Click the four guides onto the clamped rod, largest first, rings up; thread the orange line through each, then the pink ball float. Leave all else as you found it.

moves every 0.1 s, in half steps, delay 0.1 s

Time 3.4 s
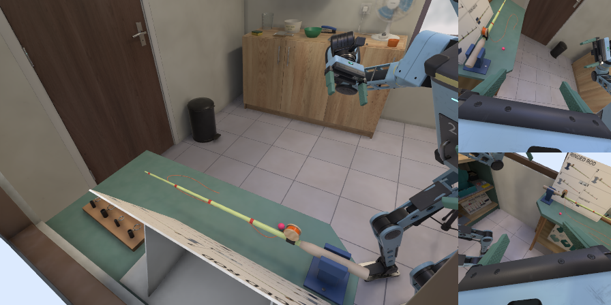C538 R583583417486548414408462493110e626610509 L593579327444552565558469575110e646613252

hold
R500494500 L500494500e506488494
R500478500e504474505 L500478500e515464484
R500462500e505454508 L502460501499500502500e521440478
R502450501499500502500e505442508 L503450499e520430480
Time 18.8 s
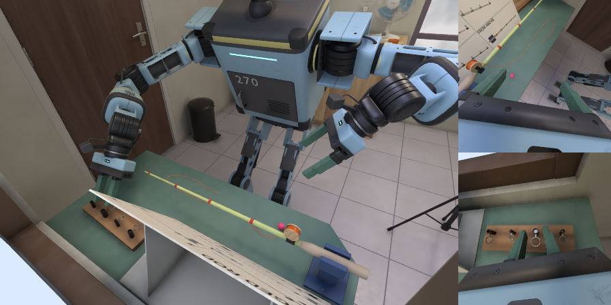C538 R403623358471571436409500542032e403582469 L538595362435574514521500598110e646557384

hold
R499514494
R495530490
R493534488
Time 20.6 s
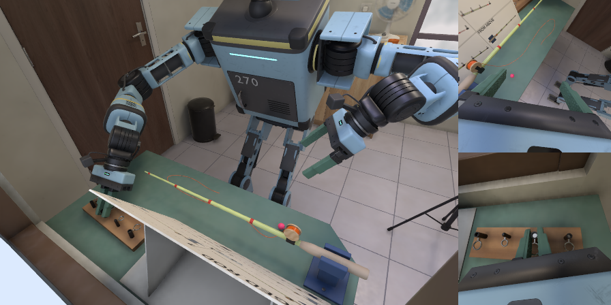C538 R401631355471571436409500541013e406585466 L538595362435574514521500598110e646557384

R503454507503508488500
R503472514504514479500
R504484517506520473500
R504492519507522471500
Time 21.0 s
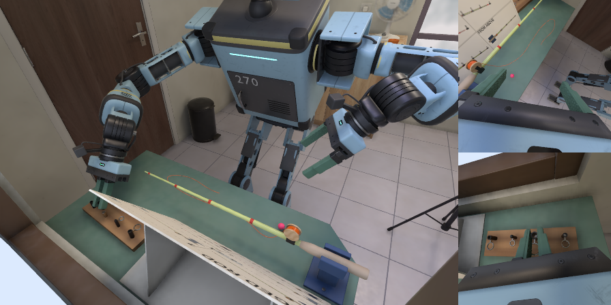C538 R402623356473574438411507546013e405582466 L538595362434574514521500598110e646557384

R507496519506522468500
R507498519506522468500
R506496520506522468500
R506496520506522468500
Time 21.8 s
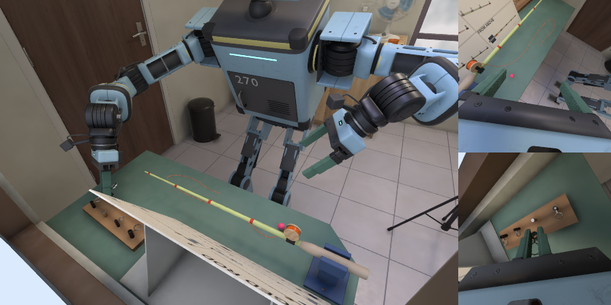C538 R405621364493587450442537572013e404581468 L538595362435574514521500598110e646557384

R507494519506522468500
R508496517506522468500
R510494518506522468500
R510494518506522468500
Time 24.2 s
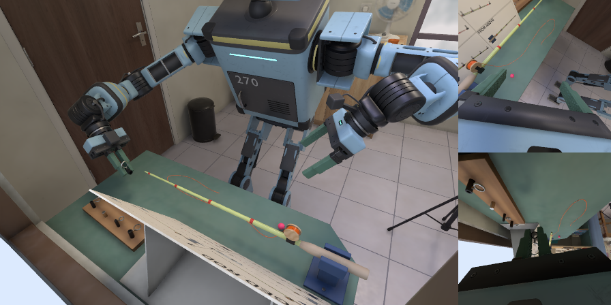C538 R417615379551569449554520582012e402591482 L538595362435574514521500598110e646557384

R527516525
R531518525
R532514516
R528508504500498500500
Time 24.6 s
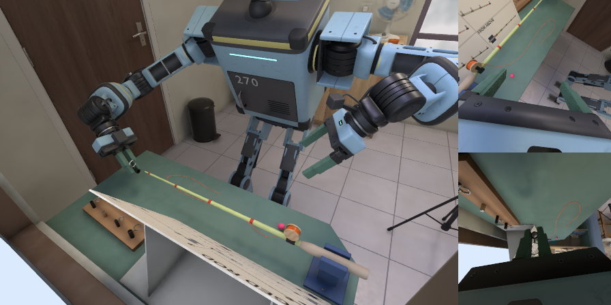C538 R422618383551569449554521582012e401593486 L538595362435574514521500598110e646557384

R524502492
R523500486
R525500483
R537500476
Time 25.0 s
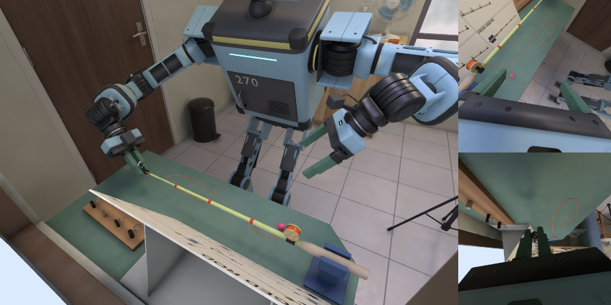C538 R427619382551569449553521582012e402594486 L538595362435574514521500598110e646557384

R550500468
R556500462
R558500462
R553500465
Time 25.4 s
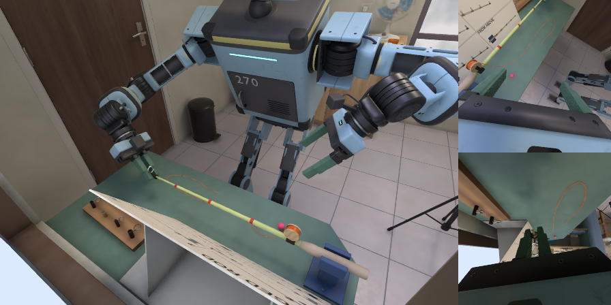C538 R437619376552569450553521582012e405595479 L538595362435574514521500598110e646557384

R545498472
R528500482
hold
hold
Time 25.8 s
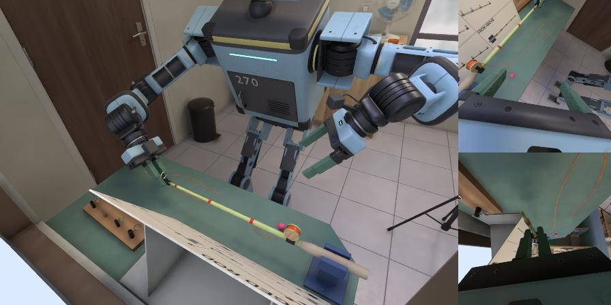C538 R447619369551569450553521582012e408596472 L538595362435574514521500598110e646557384

hold
hold
R508500495
R515502491
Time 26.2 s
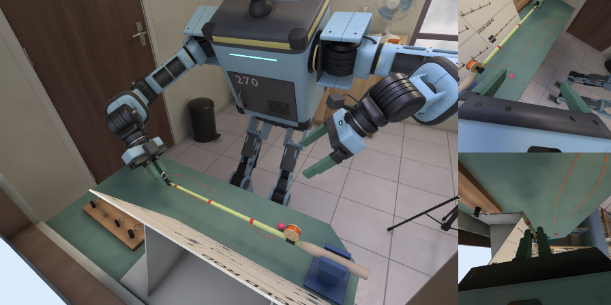C538 R447619369551569449553521582012e408596472 L538595362435574514521500598110e646557384

R522502488
R523502486
R529502481
R538502475
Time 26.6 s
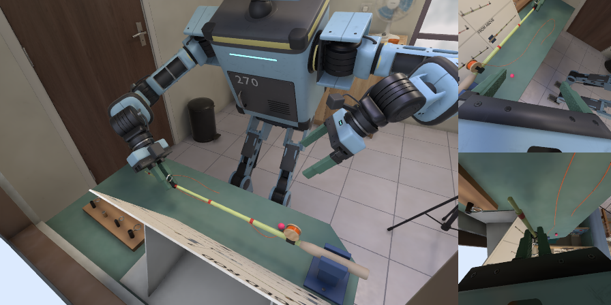C538 R451619367552569450553520582012e410596469 L538595362435574514521500598110e646557384

R548500469
R553500465
R556500462
R554500464
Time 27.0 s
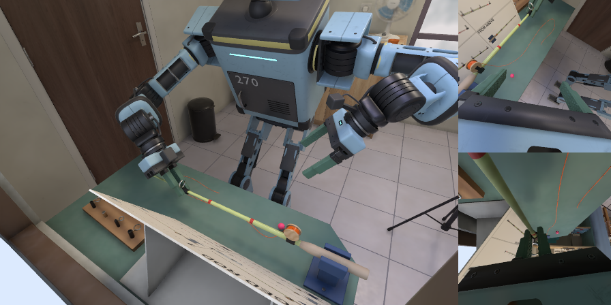C538 R460619361552569450553520582012e415597462 L538595362435574514521500598110e646557384

R548500467
R542502472
R524500482499502502500
hold
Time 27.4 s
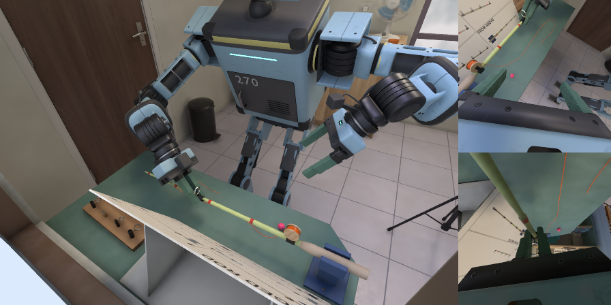C538 R471619354552569450553521582012e421597454 L538595362435574514521500598110e646557384

hold
hold
R505502496
R514500493
R515500491
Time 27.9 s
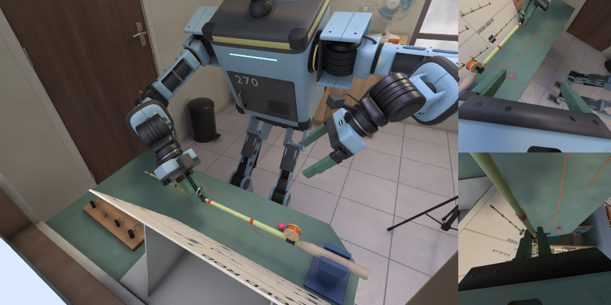C538 R473619353551569449553521582012e422596453 L538595362435574514521500598110e646557384

R512500493
R510500495
R513500492
hold
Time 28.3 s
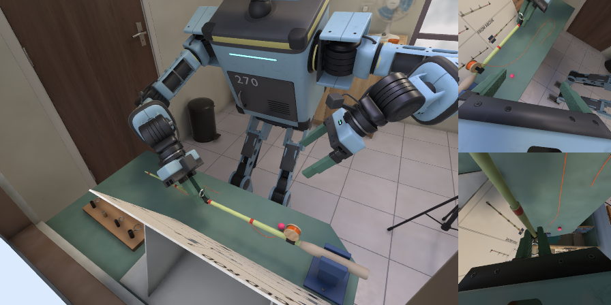C538 R474619352551570449553521582012e423596451 L538595363435574514521500598110e646557383

R513500492498500499500
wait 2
R507502497
R503502499
R503504499
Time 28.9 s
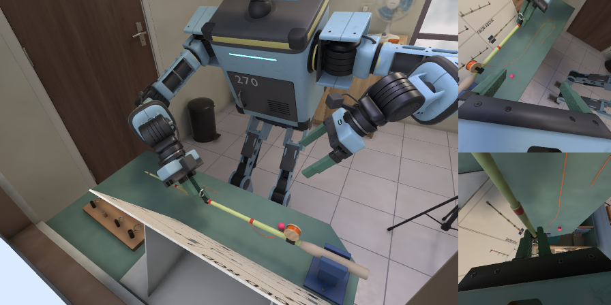C538 R474619352551570449553521582012e423596451 L538595363435574514521500598110e646557384

hold
R504504498
R502502497
hold
R502500497
R502498497
R503498499
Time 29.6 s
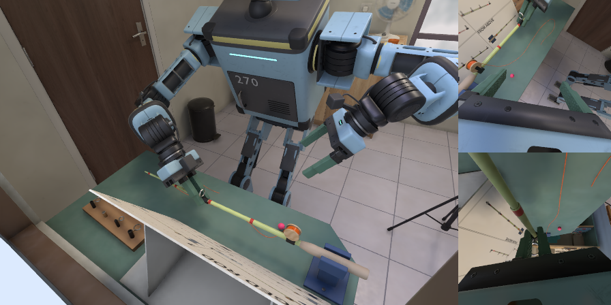C538 R474619352551569449553521582012e423596452 L538595362435574514521500598110e646557384

R504498500
R504500500
R504502500
R504504500
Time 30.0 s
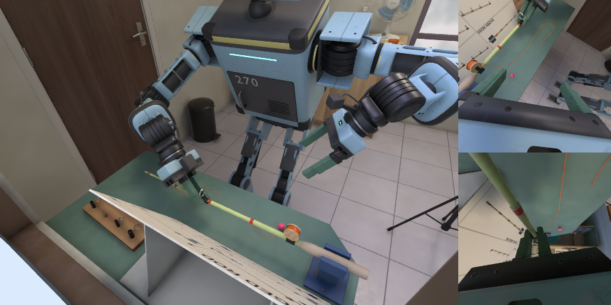C538 R474619352551569449554521582012e423596452 L538595362435574514521500598110e646557384

hold
R503504499
R504502498
R507500497
R509500494
R513500492
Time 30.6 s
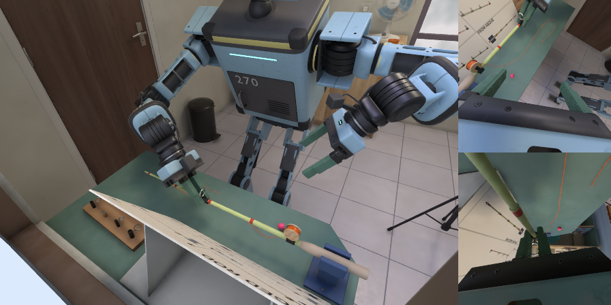C538 R474620352551569449553521582012e423597452 L538595362435574514521500598110e646557384

hold
hold
hold
R508500495
R503502499
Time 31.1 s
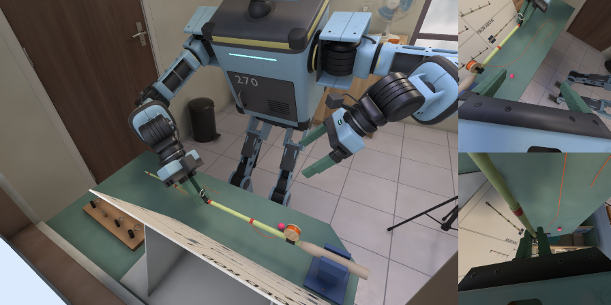C538 R474620352551570449553521582012e423596451 L538595363435574514521500598110e646557384

R503504499
hold
R502504497
R502502494
R502500494
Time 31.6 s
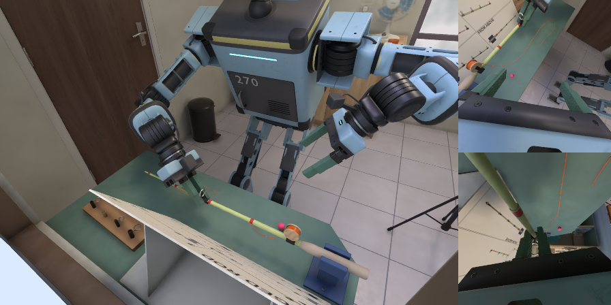C538 R474620352551569449553521582012e423597452 L538595362435574514521500598110e646557384

R500498496
R502496497
R503496499
R504498500
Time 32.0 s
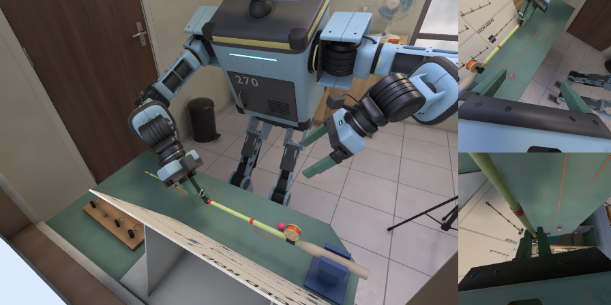C538 R474619352551570449553521582012e423596452 L538595362435574514521500598110e646557384

R505500503
R505502503
R503506499
R501506498
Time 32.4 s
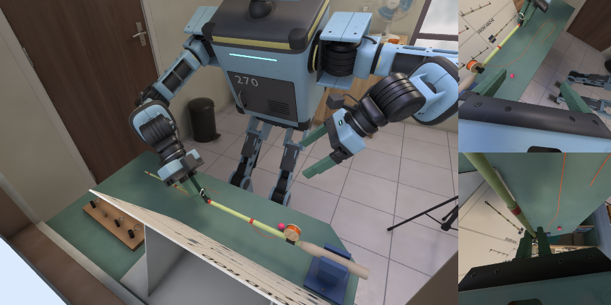C538 R475619352551569449554521582012e423597452 L538595362435574514521500598110e646557384

hold
R501504498
R502502497
R506502494
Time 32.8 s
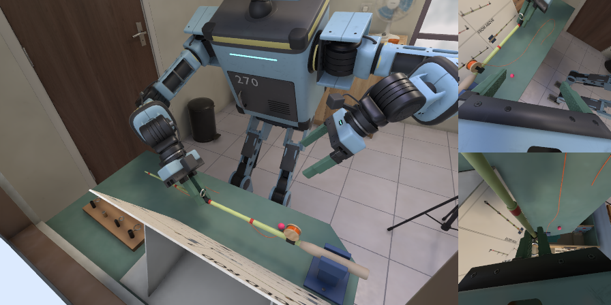C538 R475619352551569449553521582012e423597452 L538595362435574514521500598110e646557384

R507502493
R505502496
hold
hold
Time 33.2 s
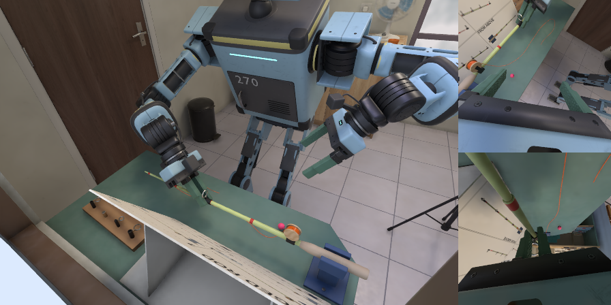C538 R476619351551569449553521582012e424596451 L538595362435574514521500598110e646557384

R521500485
R543500471e528488468
R558502462
R559500460
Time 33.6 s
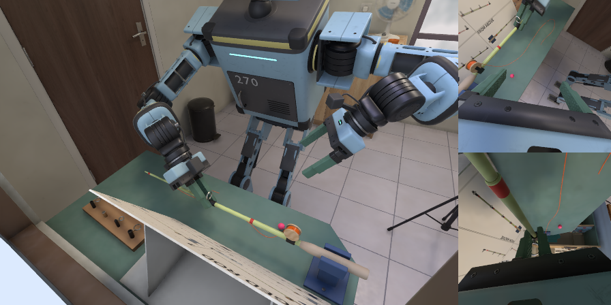C538 R481619348551569449553521582013e427596447 L538595362435574514521500598110e646557384

R562500459
R559498460
R551498466
R540498471
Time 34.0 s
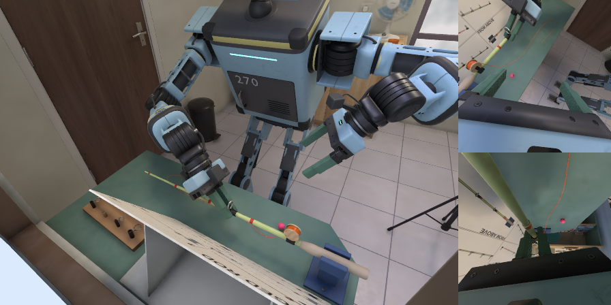C538 R494619340551569450553520582013e438593439 L538595362435574514521500598110e646557384

R527498480
R520498484
R516498486
R520498484
